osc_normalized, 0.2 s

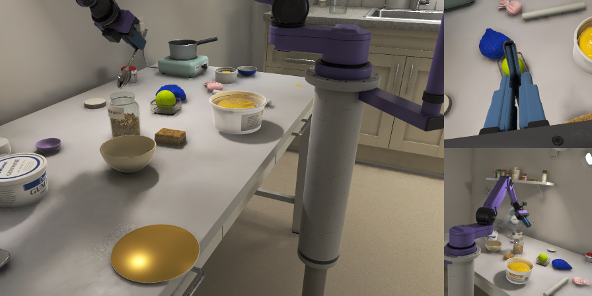R 399 -371 249, -59 -49 -64, -65 76 0, 10. Camera 573 744 462, -32 -84 -43, -94 35 0

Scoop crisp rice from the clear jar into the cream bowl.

[0.006, -0.007, -0.010, 0.000, 0.000, 0.000, 1.00]
